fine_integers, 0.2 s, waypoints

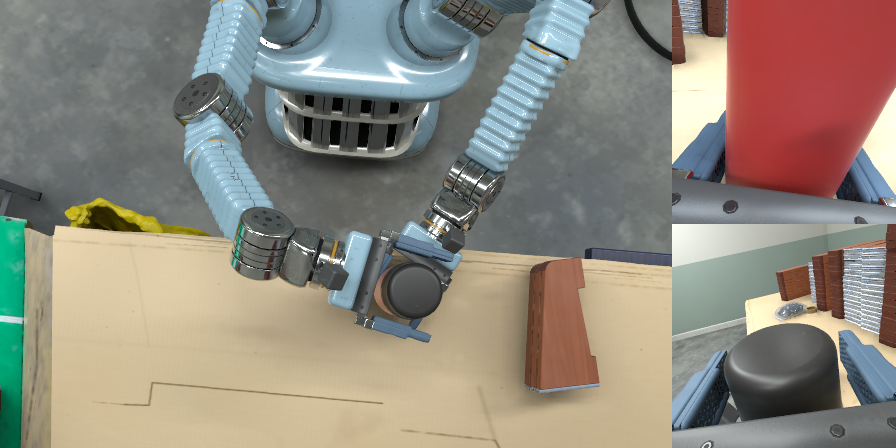R 620 119 236, 21 98 -7, 98 -21 0, 94. L 636 84 54, 87 -48 -14, -49 -87 0, 78. Camera 632 -3 1139, -10 -1 -99, -8 100 0
61971,11875,23646,-14171,-11484,-13228,9375,63599,8413,5385,20811,-5362,18077,7779

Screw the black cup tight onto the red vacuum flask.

62036,11834,23635,-14656,-11109,-13648,4905,63591,8411,5462,20774,-5398,18111,6779
